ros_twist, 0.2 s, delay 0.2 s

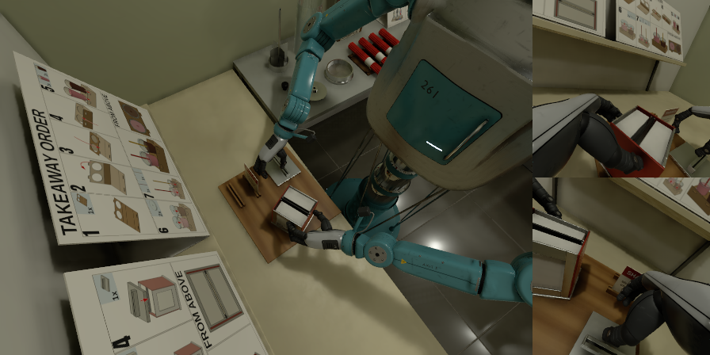R 417 -234 73, 3 21 -98, 99 -13 0, 52, tips 15 13 125, 21 80 126, 4 80 125. L 458 -29 123, -14 -80 -58, -98 18 -1, 67, tips 15 -5 125, 20 -91 125, 4 -83 125. Base. Camera 671 111 883, -24 -37 -90, -81 58 -2

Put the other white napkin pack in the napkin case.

right_twist: {linear: {x: 0.000, y: 0.000, z: 0.000}, angular: {x: 0.00, y: 0.00, z: 0.00}}
right_gripper: {position: 0.052}
right_thumb: {thumb_x: 0.000, thumb_y: 0.000, thumb_z: 0.000}
right_index: {index_x: 0.000, index_y: 0.000, index_z: 0.000}
right_middle: {middle_x: 0.000, middle_y: 0.000, middle_z: 0.000}
left_twist: {linear: {x: 0.000, y: 0.000, z: 0.000}, angular: {x: 0.00, y: 0.00, z: 0.00}}
left_gripper: {position: 0.096}
left_thumb: {thumb_x: 0.000, thumb_y: 0.043, thumb_z: -0.015}
left_index: {index_x: 0.000, index_y: -0.040, index_z: -0.017}
left_middle: {middle_x: 0.000, middle_y: -0.051, middle_z: -0.010}
cmd_vel: {linear: {x: 0.000, y: 0.000}, angular: {z: 0.00}}
